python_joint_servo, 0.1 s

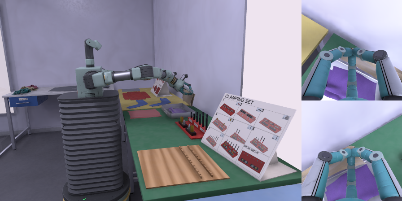R joints 99 17 -106 73 -153 73 27, 777 -122 188, 80 -12 -58, -56 -50 -66, 0, tips 0 -8 144, 7 2 144, -8 3 145. L joints 88 15 -87 71 61 -84 -118, 778 100 186, 80 13 -58, 56 -49 67, 2, tips 0 10 144, 7 -3 143, -8 -4 144. Torso joints 301. Base. Camera 175 -1733 486, 17 96 -20, 98 -18 -3
right.servo_j([1.724, 0.298, -1.852, 1.275, -2.677, 1.267, 0.467])
right.gripper.move(0.000)
right.move_thumb(0.000, -0.008, 0.144)
right.move_index(0.007, 0.002, 0.144)
right.move_middle(-0.008, 0.003, 0.145)
left.servo_j([1.544, 0.263, -1.516, 1.235, 1.056, -1.464, -2.057])
left.gripper.move(0.002)
left.move_thumb(0.000, 0.010, 0.144)
left.move_index(0.007, -0.003, 0.143)
left.move_middle(-0.008, -0.004, 0.144)
torso.move(0.301)
base.move(0.000, 0.000, 0.000)

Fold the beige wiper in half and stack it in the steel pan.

right.servo_j([1.695, 0.239, -1.878, 1.107, -2.649, 1.129, 0.479])
right.move_thumb(0.000, 0.000, 0.140)
right.move_index(-0.007, -0.004, 0.136)
right.move_middle(0.007, -0.004, 0.136)
left.servo_j([1.531, 0.203, -1.523, 1.059, 0.982, -1.318, -2.154])
left.gripper.move(0.000)
left.move_thumb(0.000, 0.002, 0.139)
left.move_index(-0.004, 0.002, 0.136)
left.move_middle(0.004, 0.002, 0.136)
